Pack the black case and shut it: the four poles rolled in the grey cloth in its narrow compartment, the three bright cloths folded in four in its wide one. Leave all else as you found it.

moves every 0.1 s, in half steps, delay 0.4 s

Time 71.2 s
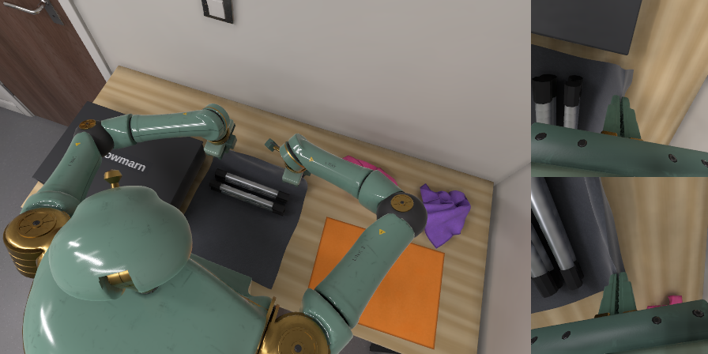C566 R523747364507598519535480592002e565665304 L469747385507598519535480592002e394694362

hold
hold
hold
hold
hold
R499496496501500497500 L499498496
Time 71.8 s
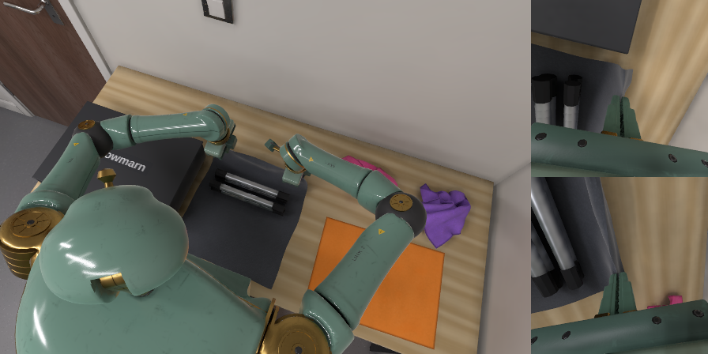C566 R523747364507598519535479591002e564664304 L469747385507598519535479591002e395692361

R498494494 L496496493502500499500
R494492489504500499500 L494492489504500499500
R492492484506500498500 L494490483506500498500
R491490480508500497500 L493488479508500497500
R490488478508500497500 L490488478509500497500
R490486476508500497500 L490486478509500495500
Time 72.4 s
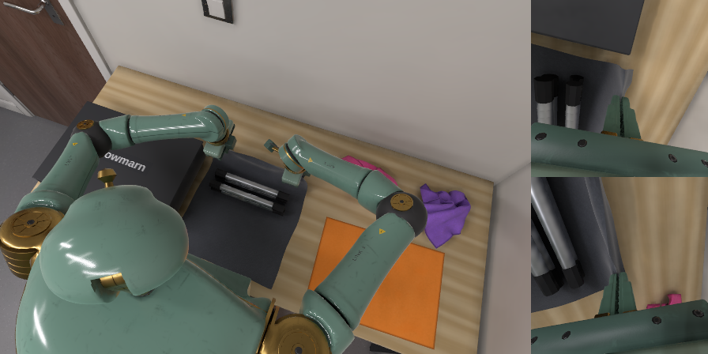C566 R523746364508598520535478591002e564663304 L469746385507598520535479591002e394692361

R490486476509500495500 L490486476509500495500
R490488476509500495500 L490488476508500497500
R490492476508500497500 L492492475508500497500
R492494475508502497500 L492494477509500497500
R490496476509500497500 L492498475509500497500
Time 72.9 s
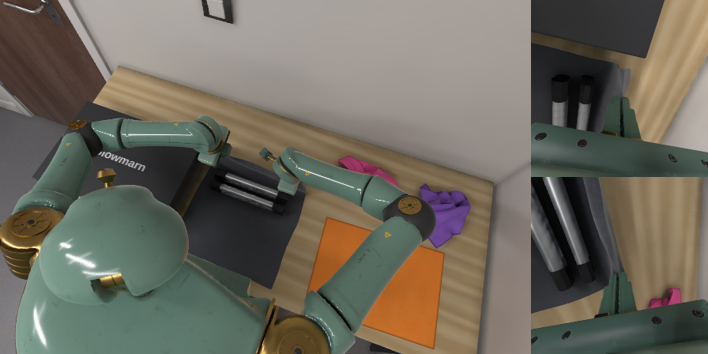C566 R520743358511596527534471589002e567661301 L467743379511595528534470589002e389691361

R489500474509500497500 L489500474508500497500
R489502474507500496500 L489502474508500497500
R490504476507500496500 L490504476508500497500
R490506476508500497500 L490506476508500497500
R490510476508500497500 L492508475508500497500
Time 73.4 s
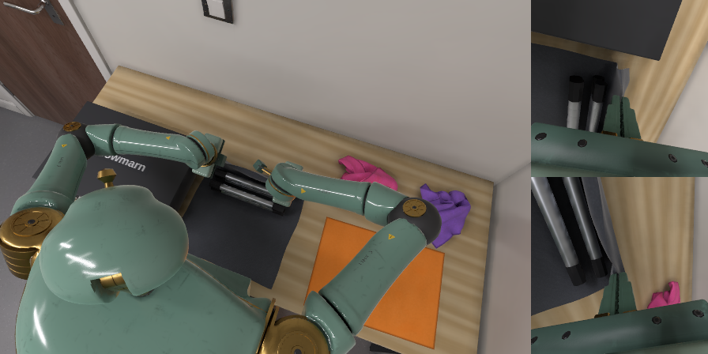C566 R518741351514592536533462586002e568660300 L464742372514592536533462586002e386692360

R490512476 L492510477506500498500
R491510480504500499500 L493510479
R494510483 L492510484502500499500
R496508487e492496507 L494508489
R497504492502500499500e489488510 L497504492502498499500
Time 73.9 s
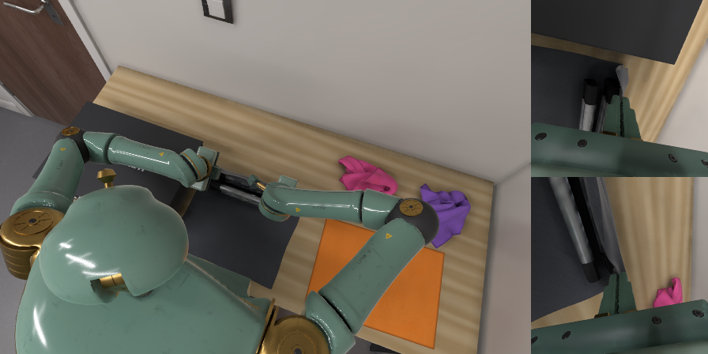C566 R515744344516589542532455583002e568662300 L462744365516589543532454583002e383696357

Re495496504 L499502496
hold
hold
hold
hold
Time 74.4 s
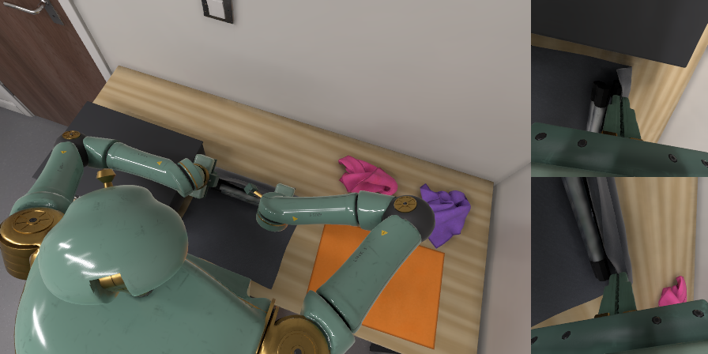C566 R514745341517588544531453582002e566662301 L461746362516588544531453583002e382697356

R499500498 L499498498
R499500496498500501500 L499500496498502501500
R497500492496500501500 L497502492
R495500491496500501500 L495502491496500501500
R495502491496500501500 L495502491494500502500
R497502491494500502500 L497500491
R497502491494500502500 L497502491496500501500
R497502491496500501500 L497502491494502502500
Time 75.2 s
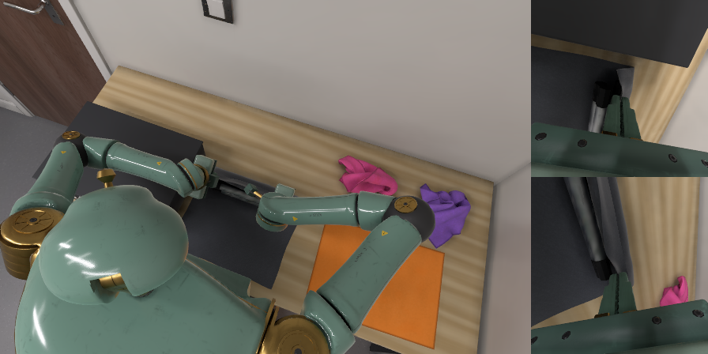C566 R514746341517589543532454583002e566662301 L460746362517589543532454583002e382697356

R496502493496500501500 L497500492
R498500494 L498500494498500501500
R499500496
hold
hold
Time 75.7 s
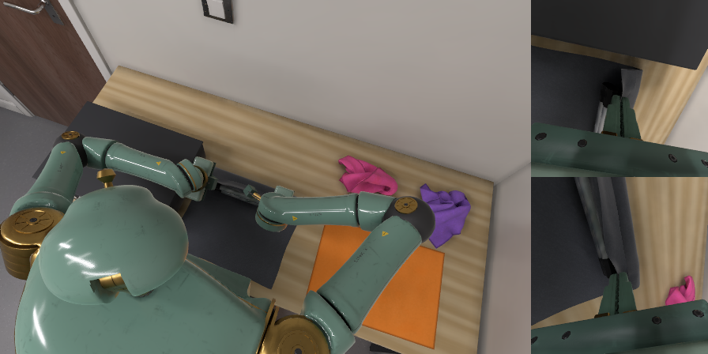C566 R513746338515591539532458585002e567662301 L459747359515591539533458585002e381697356

hold
hold
R500498500500500500507 L500498500500500500507
hold
hold
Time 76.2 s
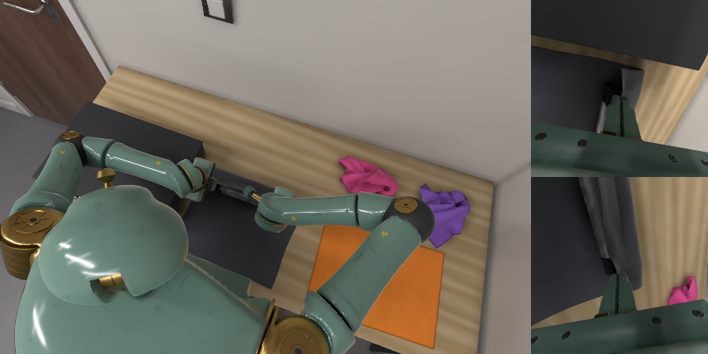C566 R512747337515591538532459585002e567662301 L459747359515591538533459585002e381697356

hold
R499498498500500500506 L499498498500500500506
R499496498
R499496498 L499496498
R499498496 L499496496
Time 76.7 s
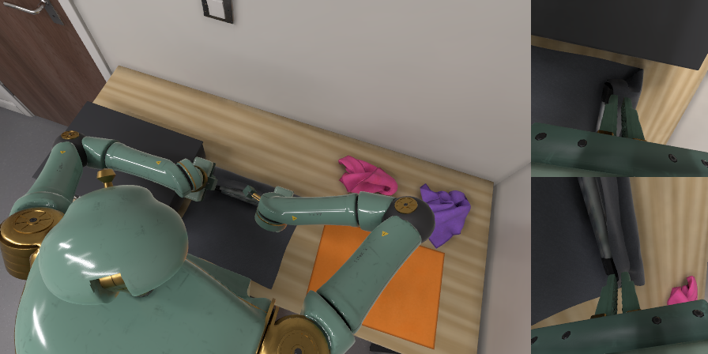C566 R512747338515591538532460585008e567662301 L459747359515591538533459585008e381697356

R499498496
R498496494499500503500 L496498495498500501500
R497494491495500504504 L495494491495500504504
R495490485491500503500 L494490483491500505500
R492488475487500504503 L492488475487500506508
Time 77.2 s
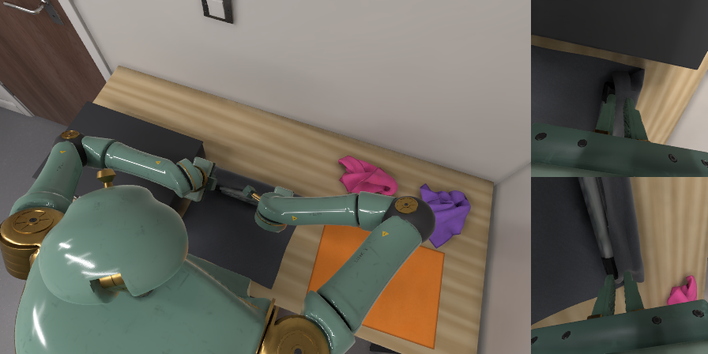C566 R512746337515591538532460585014e567662301 L459746358515591538533459585014e381697356

R487488462482500508500 L486488465482500508500
R484490453480498509504 L480490452478500510503
R479492444480500509500 L477492442477500508500
R475496439478500510504 L475496437477500508504
R474500435477500508500 L473500433478500510500
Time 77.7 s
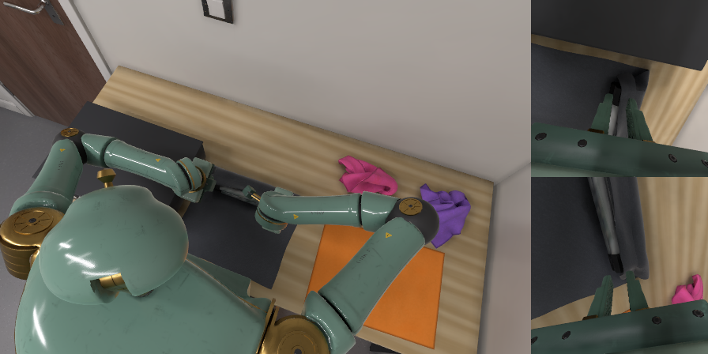C566 R511744333511595530534468588021e568660299 L457744354511595530534468588022e382694358

R473502433479500507500 L475502432480500509500
R474508435485500507500 L475508432484500508500e503510495
R477514438489500504500 L474514435489500506500e501520491
R477520438492500503500 L475520437492500503500
R477522444494500502504 L478522442494500502504
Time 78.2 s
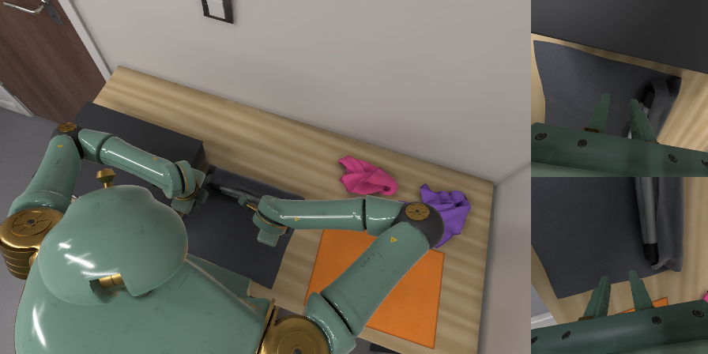C566 R505743318504599512535487593029e569661298 L452743339505599512536487593029e382692359

R480520452494500502500 L481520449496500501500
R484516459 L484516459496500501497
R490510472 L489510472
R494506483498500501497 L494506483498500501500
L497502492498500501507
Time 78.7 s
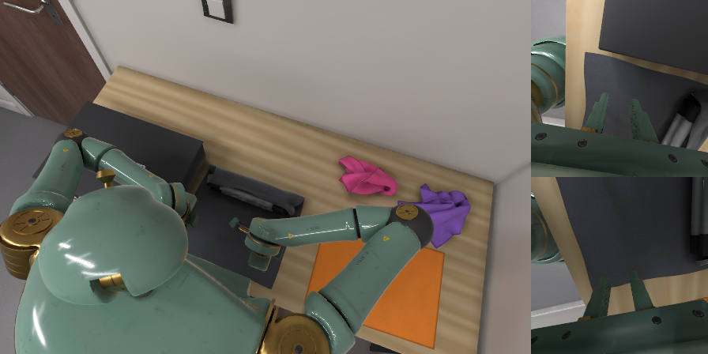C566 R499747301501600502536498593029e567668299 L445747322501600502536498593033e383696357

L499500498
hold
R499500498
hold
hold
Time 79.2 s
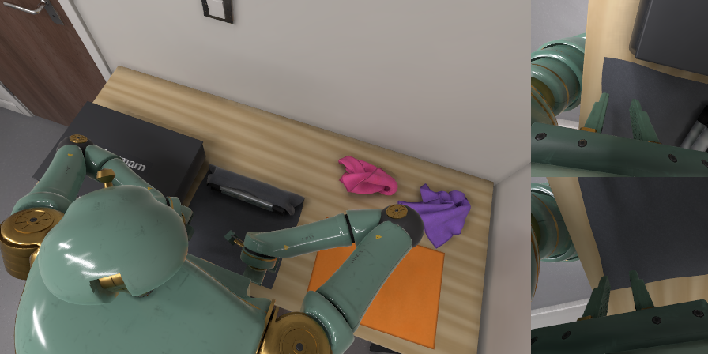C566 R496750294500600500535500593030e566672301 L442750315500600500536500593033e383700355

R500502500 L499502498
R499510498 L499510498
R497522497e495510504 L499520496
R496538495 L498538494
R496548493 L498550494
R498542494 L497542492
R499528496 L498528494
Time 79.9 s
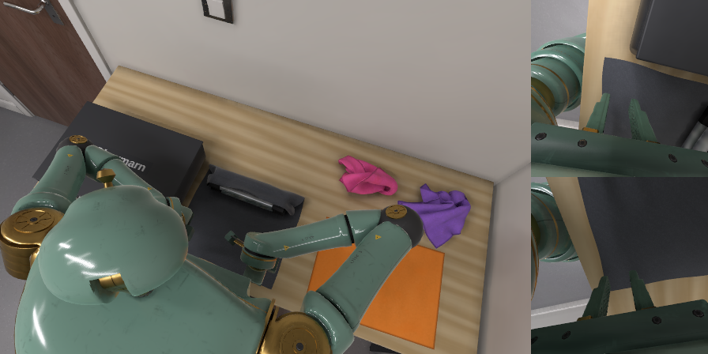C566 R496751294500600500536500593030e565673301 L442751315500600500536500593030e383700355

R499514496
L500502500
hold
hold
L499500498
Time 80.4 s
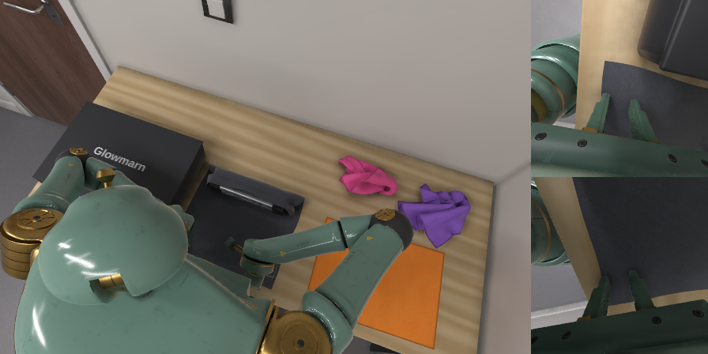C566 R496762293500600500535500594030e563680300 L442762313500600500536500593030e380707349

R500500500 L499502498
R500502500 L500504500
R500504500 L500504500
R500504500 L500504500
R500506500 L500504500
R500504500500500500495 L500506500500498500495
R501504502 L501506502
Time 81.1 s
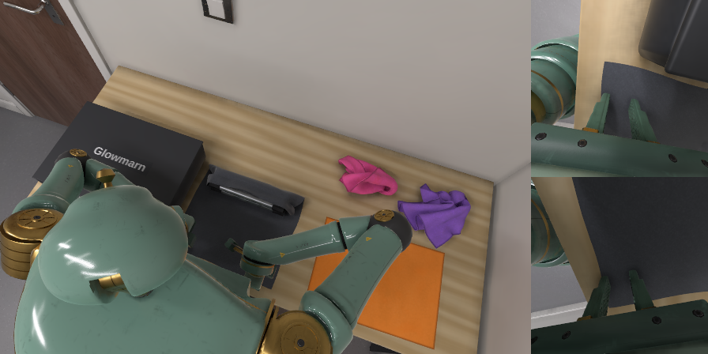C566 R496762293500600500536500593030e563681300 L442762313500600500536500593030e379707349

R501504504502500499495 L501504504502500499496
R502504506 L502504506
R504504505500500500496 L502504506500500500495
R504504507 L503504508
R503502508502500499495 L503504508502500499495
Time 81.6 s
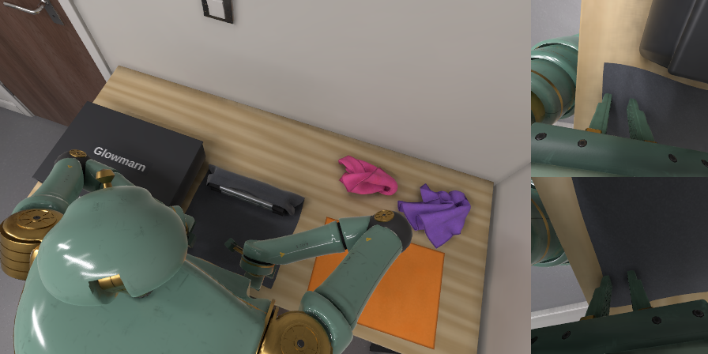C566 R495762293500600499535501594025e563680300 L442763313500600499535501594025e379707349

R502504506 L503504508
R501504504500500500497 L501504508502500499497
R502504506
R504504507500500500497 L502504506500500500497
R504504507 L503504508
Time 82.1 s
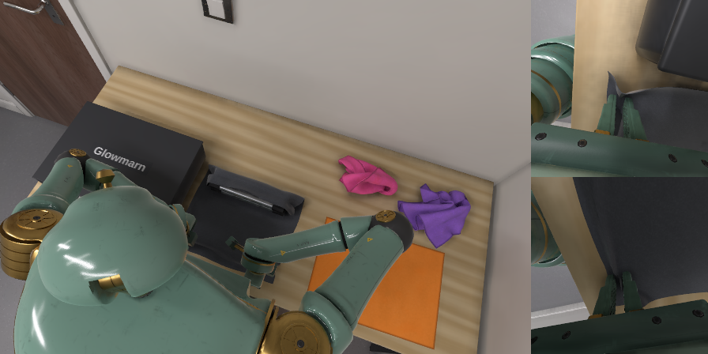C566 R496762294500600500536500593012e564680300 L442763314500600500536500593012e379707349

R504504505 L503504508
hold
L499504504
R503504501
hold
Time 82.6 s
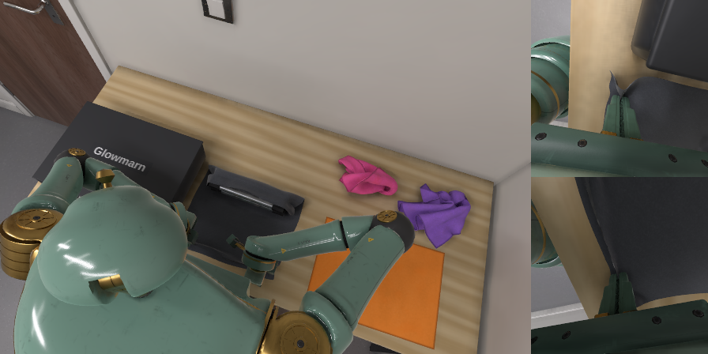C566 R496762295499600500535501594002e564679300 L443763316500600499536500593002e379706349

hold
hold
R503506501
hold
hold
R503504501
hold
hold
hold
R502506499
hold
R502504499
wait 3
R502506499
hold
hold
R502504499
hold
L499506503
hold
L499504503
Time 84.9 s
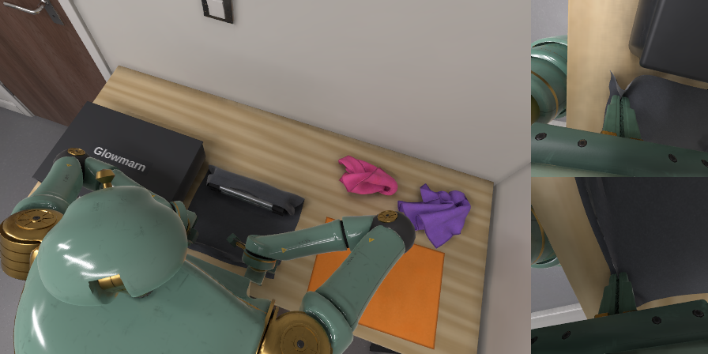C566 R497762296499600500536500593002e564679300 L443763316500600499536500593002e379706349

R502506499
hold
R502504499 L499504503503498501495
hold
L498504501500500500500
hold
R502506499
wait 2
R502504499
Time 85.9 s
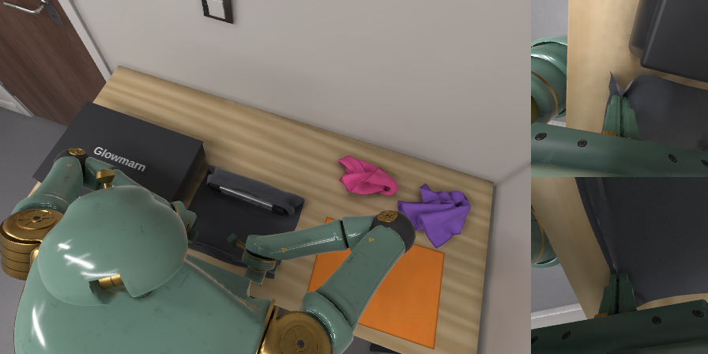C566 R497762296499600500536500593002e564679300 L443763316500600500535500593002e379706349

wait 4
R502506499
hold
L499506503
R502504499
L498504501
hold
hold
hold
R502506499
hold
hold
R502504499
hold
hold
R503500501 L499500503
R503494503 L499494504
R504482505 L503482508
R504472507 L504472511
R506464511 L505464515
R507458515 L504458518501502502500
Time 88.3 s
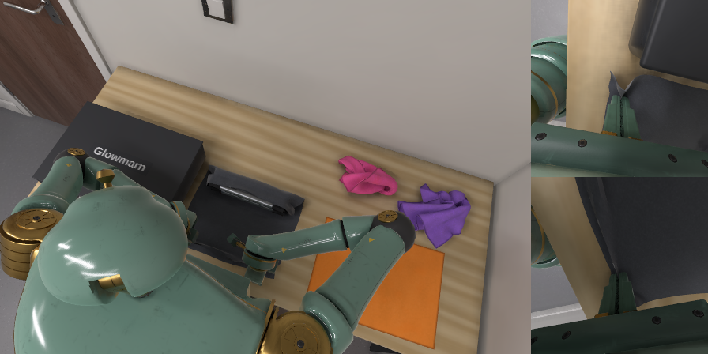C566 R497762296500600500536500593002e564679300 L443762316500600500535500593002e379706349

R508456518 L506456519
R509458520 L507458521499500503500
R510460522498500501500 L508460525
R510462524496500501500 L509462527497500503500
R511462528496500501500 L510462528495500504500
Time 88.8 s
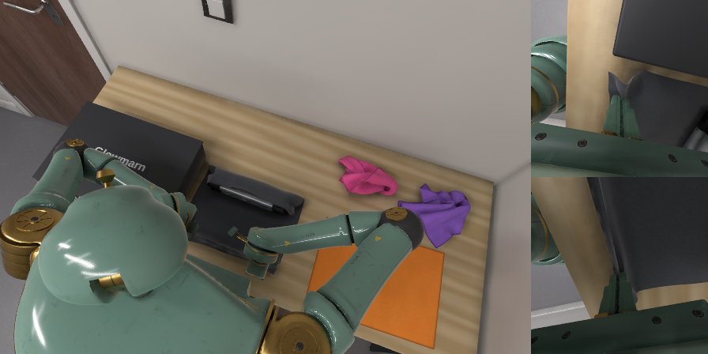C566 R498753300500600500536500593002e567671299 L445753320500600500536500593002e381699355

R512462530496500499500 L512462530
R512464530496500499500 L512464530496500501500
R512466530496500501500 L510466530496500501500e503476509
R513468532494500502500 L510468530497500503500e503478509
R513470534 L513468532497500503500
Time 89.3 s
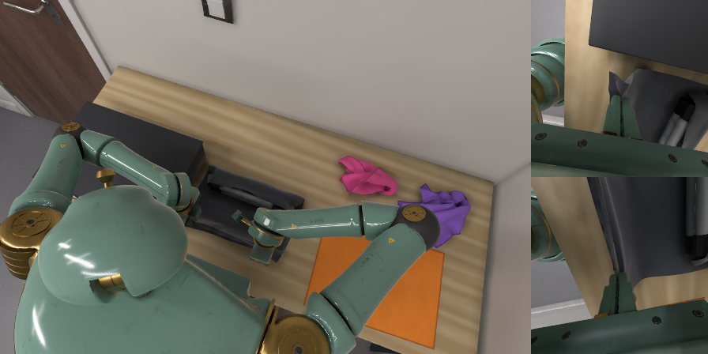C566 R501743306498600498536502593002e570664297 L447743327499600497536503593002e383691360

R516472535494500502500 L514472535494500502500
R516474535494500502500 L513476538494500502500
R515478537494500502500 L513478540494500502500
R516480541494500502500 L515480539495500504500
R518482540494500502500 L515480539495500504500
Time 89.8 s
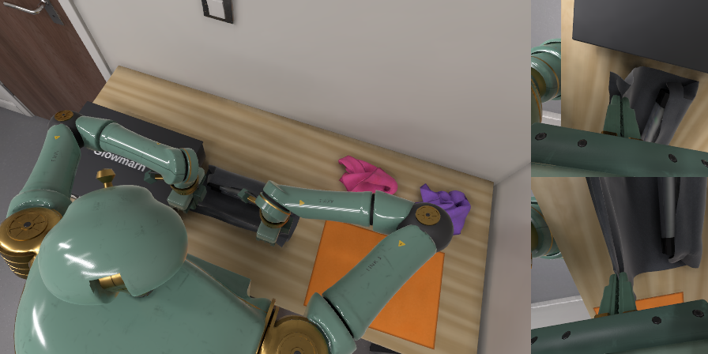C566 R504732316497600493535507593002e571655295 L451733336497600493535508593002e385682363

R516482537494500500500 L515480539494500502500
R513484534496500499500 L512484536496500501500
R511486528496500501500 L510486528497500503500
R510490518 L506490519
R505494509 L504494511498502501500
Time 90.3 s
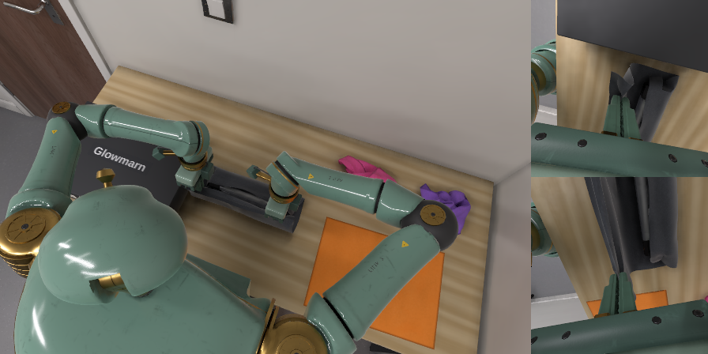C566 R508727326495599488535513593002e571653296 L455727346495599488535514593002e387678365

hold
R500500500499500498500
R502500499
hold
hold
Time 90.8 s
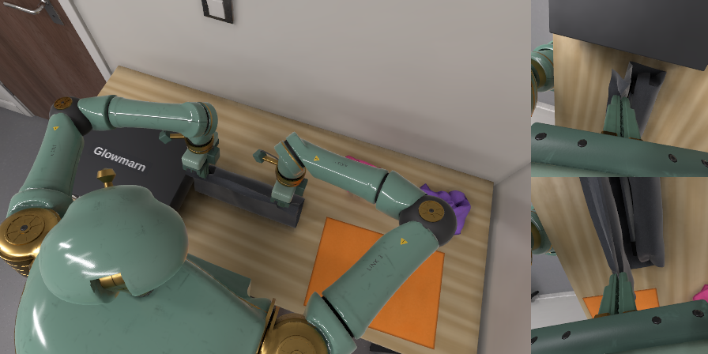C566 R511724332493599484535517592002e570651297 L458724353494598484535517592002e389675366

hold
hold
hold
hold
hold
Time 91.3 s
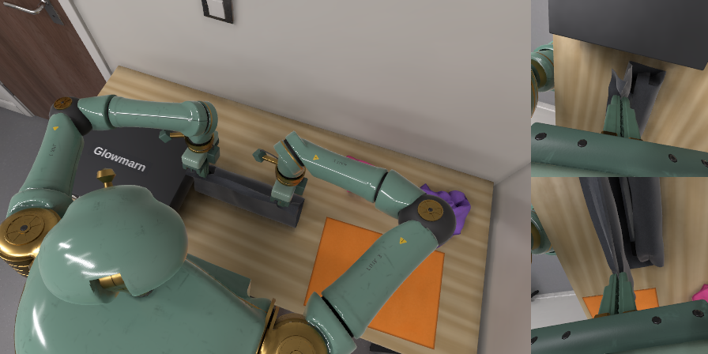C566 R511724332494599484535517592002e569651297 L458724354494598484535517592002e389675366

hold
R503500503498500501500 L501500504
R505502509 L503502509499500503500
R508506518496500501500 L506506519497500503500e511510501
R511508526494500502500 L510508528496498501500
R512508530494500502500 L513508532494500502500
R513508534494500502500 L513506534494500502500
R513508534492500503500 L513508534495500504500
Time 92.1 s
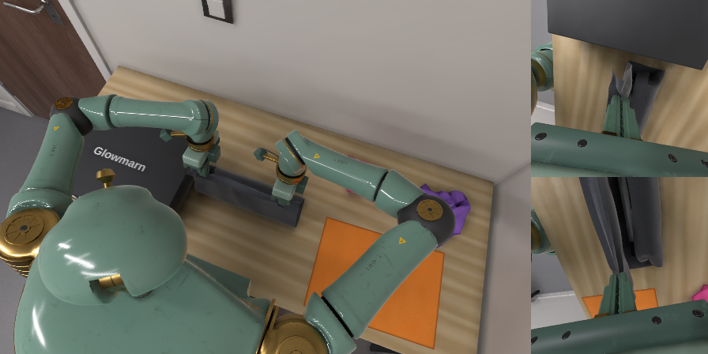C566 R511724334493598484535518592002e569651298 L458724355493598483535518592002e390675366

R513510534492500501500 L513510534495500504500
R513512532494500500500 L513512532494500502500
R512514530494500502500 L512516530494500502500
R511518528494500502500 L511518528494500502500
R511522526496500501500 L511520526494500502500
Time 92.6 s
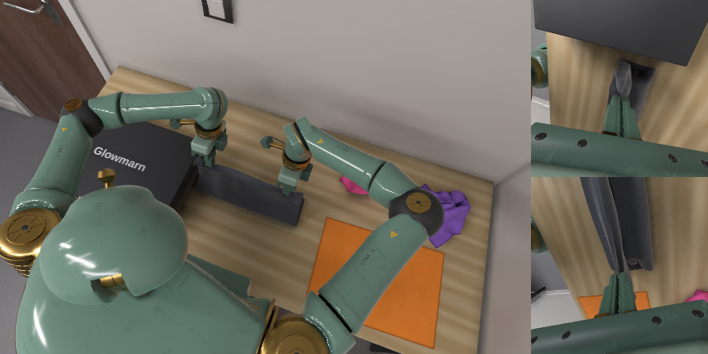C566 R515727343491597477535525590002e564653303 L462727364490597477534525591002e397677366

R510524524496500501500 L508524525494500502500
R510526522494500502500 L508528523496500501500
R509530520494500502500 L509532520497500503500
R508534518496500501500 L506534519497500503500
R507534515496500501500 L506534517496500501500
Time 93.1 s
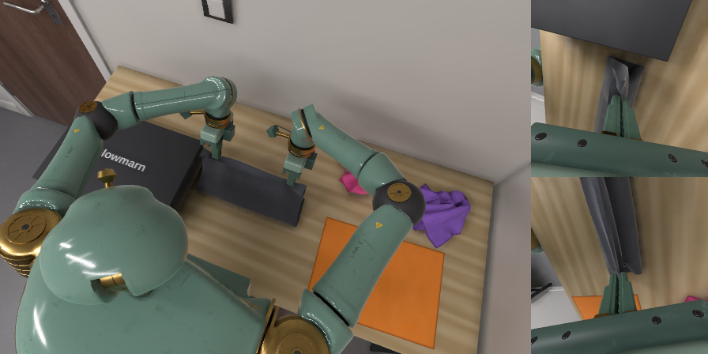C566 R517731351489595471534531589002e560656307 L465731372489595471534531589002e402679365

R506534513496500501500 L505534515496500501500
R506534513496500501500 L504536513497500503500
R506534511 L503538509497500503500
R504538507497500499500 L503538508498500501500
R504538505497500499500 L503536508498500501500
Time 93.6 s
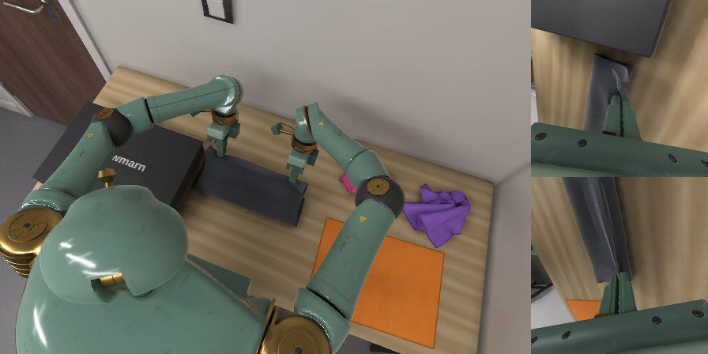C566 R520740356487593466533536587002e554663312 L467740377487593467533536587002e410683363

R504536505498500501500 L500538506
R503534503498500501500 L501534502498500501500
R501524502 L500524500
R502514499 L500516500
hold
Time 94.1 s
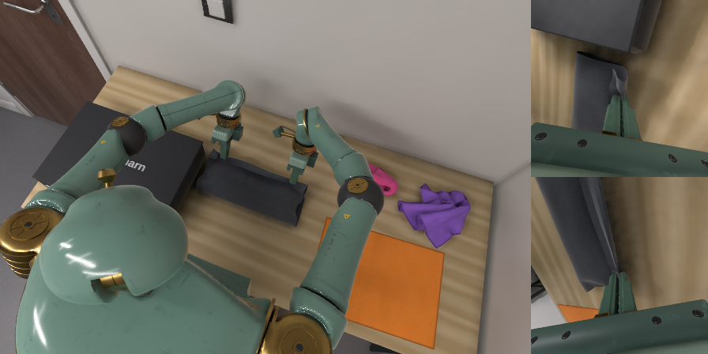C566 R521750359486592463533540586002e547671315 L468750381486592463532540586002e417688360

R500502500
R500500500
hold
hold
hold
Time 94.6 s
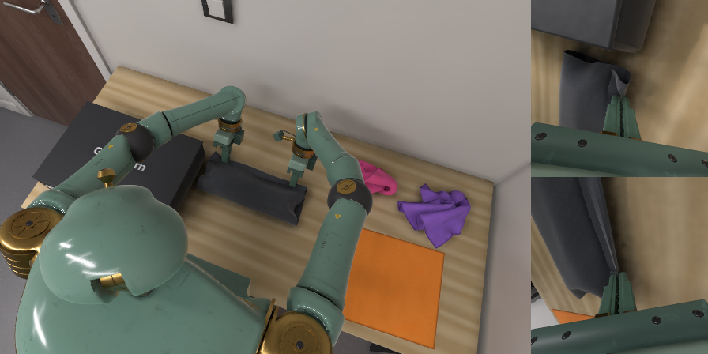C566 R521756360485591462533541585002e543675316 L468756381486591462532540586002e421690358

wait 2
R500500500 L500502500
R501504502 L501504502
R501508502497498499500 L501508504
R501510504 L501510504
R501508504 L501508504
R501506502 L501506502
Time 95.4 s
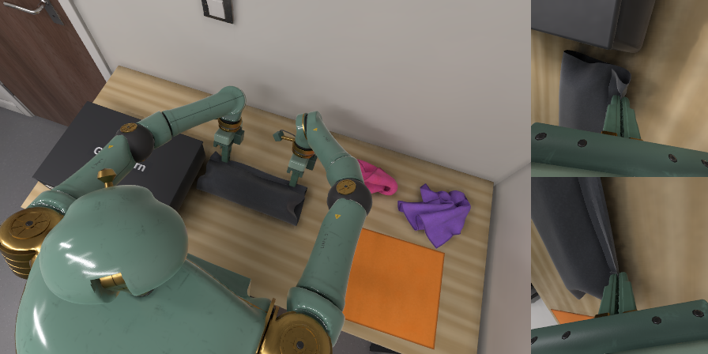C566 R521756360485592463533540585002e543676316 L468756381486592462532540586002e421690358

hold
hold
hold
L500498500498500501500
R502500499500500500507 L500498500498500501514
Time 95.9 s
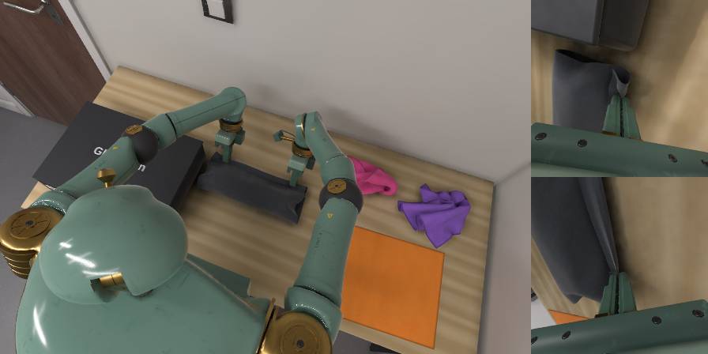C566 R521759361486591461532541585002e539678317 L469759382486591462532540586002e424691357

R502498499 L499498498501500502508
L499498498
hold
R499498498500500500508 L500498500500500500507
R500498500 L501498502
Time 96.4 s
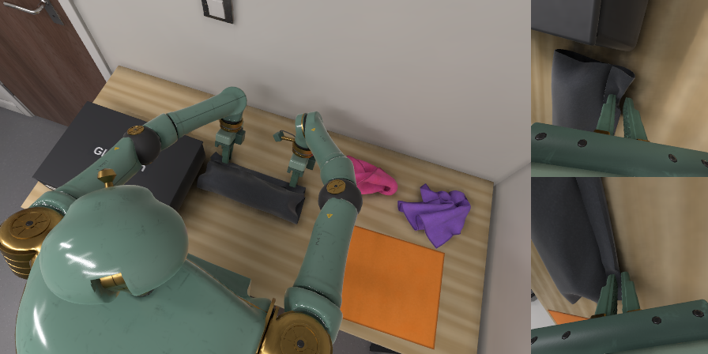C566 R522759361486591461532541585008e539678317 L469759382485591462532541585016e425690356

R501496502 L503496501
R499496504 L503496503
R502496506502500499500 L502496506
R503494508504500499500 L503492509503500497500
R504488511508500497507 L504486511507500496507
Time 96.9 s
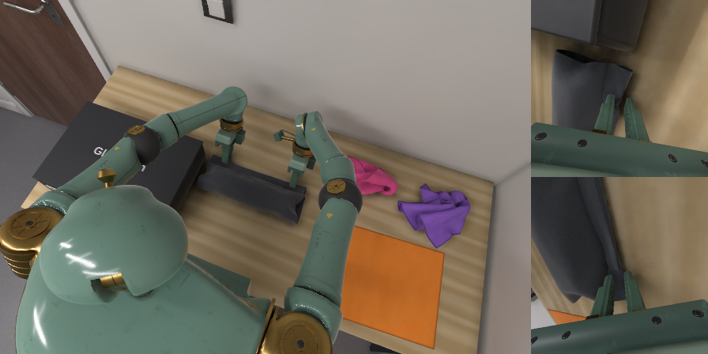C566 R522758361486591461532541585016e539678317 L469758383485591462532541585016e425690356

R505476515513500496500 L505474515513500496500
R508464518519500494507 L508462516519502494508
R506452511525500492500 L506450511522500490500
R498442501527502491506 L500442500524500490505
R493436492523502492500 L494438489522500490500
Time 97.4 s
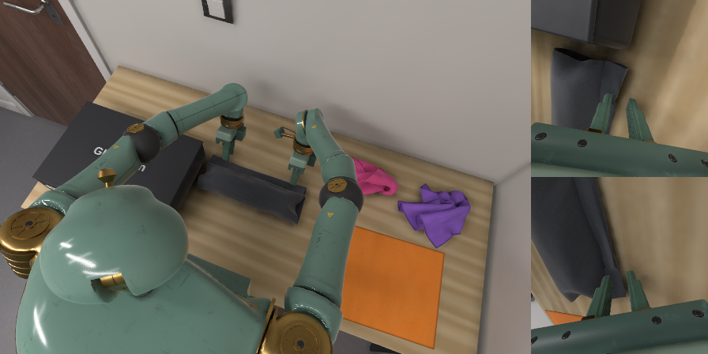C566 R522756364487593465533537587023e539677317 L470756385487593465533537587023e425689357

R492434484519500494500 L492436482518500492500
R490432478517498494500 L491434480515500495500
R490430476515500495503 L490432476513500496503
R490434476511500496500 L490434476511500496500
R490442476507500496500 L491442480509500497500
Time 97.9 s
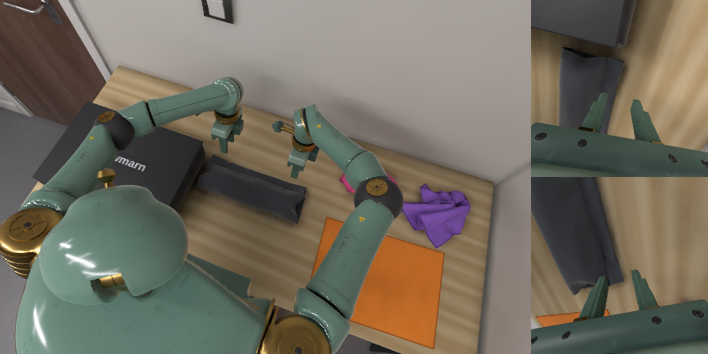C566 R522740364495599488536513593036e557660310 L470739385495599488536513593037e406684364

R494458483505500496500 L495458485506500498500
R496474489504500499500 L497474491502500499500
R498488494 L499488496
L499496498500500500500
hold
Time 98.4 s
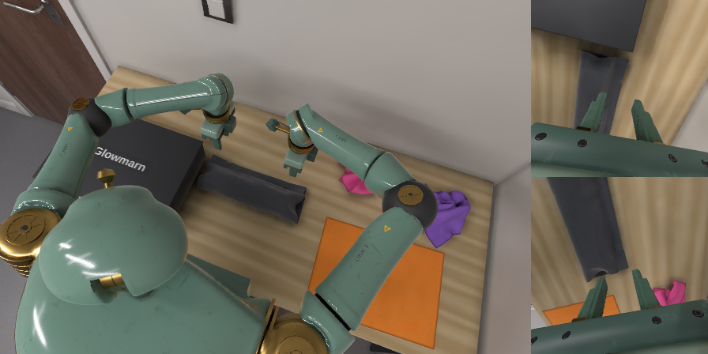C566 R520724359500600499536501593039e563650304 L468724380499600499536501593040e399676366

hold
B499500500
B492500500
B479499500
B465499500
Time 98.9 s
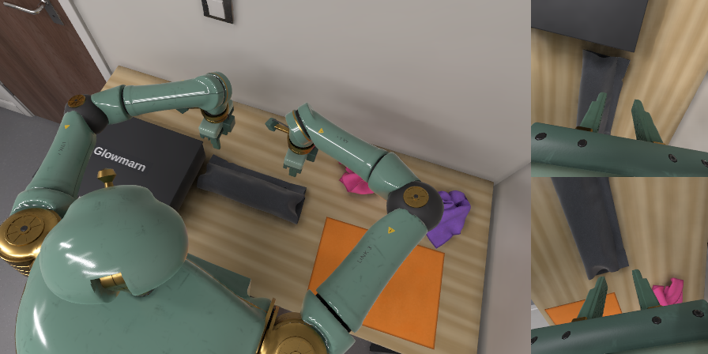C566 R520722358500600500536500593039e564648302 L468722379499600499536501593040e398674366

L497494491 B453499500
B446498500
B443498500
B445499500
B451499500
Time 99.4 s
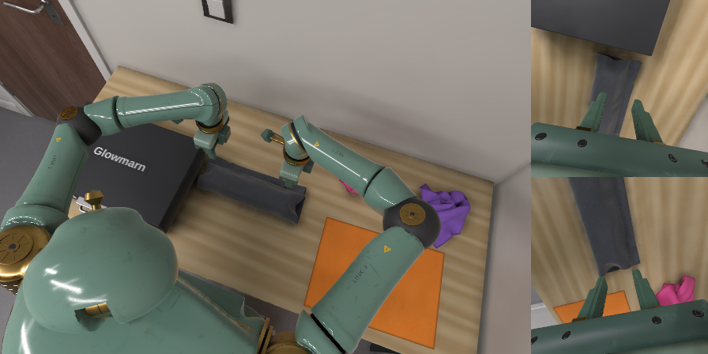C566 R515722344500600500536500593039e559648289 L463722366499600499536501593040e393674353

B461499500
B474499500
hold
hold
hold
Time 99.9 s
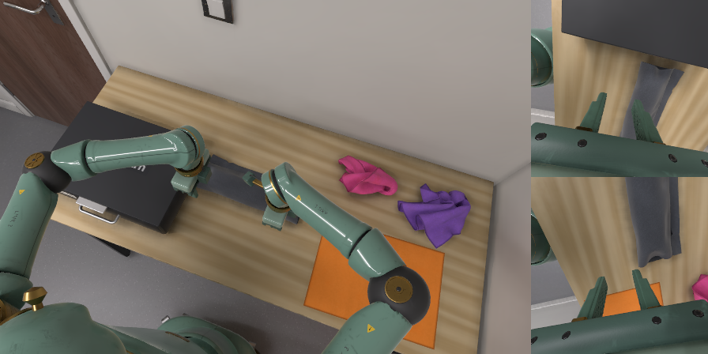C566 R506722318500600501536500593039e550648263 L453722339499600500536501593040e384674327

hold
hold
hold
hold
L491500503504500499500
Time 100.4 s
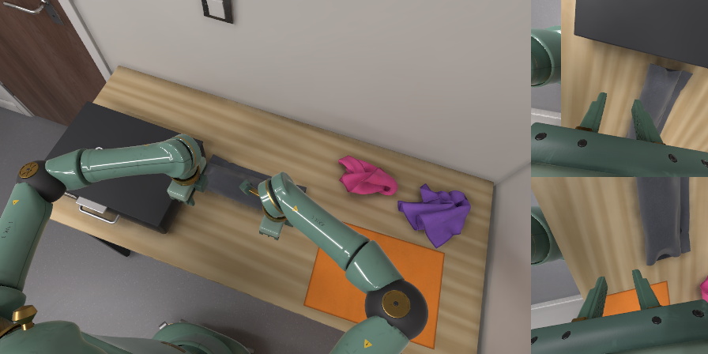C566 R505723316500600500536500593039e549648260 L453722337499600499536501593040e383674324

L477498506509500497503
L456498513518500492500
L441500520526500489494
L432500523528500489500
L430500523528500489495
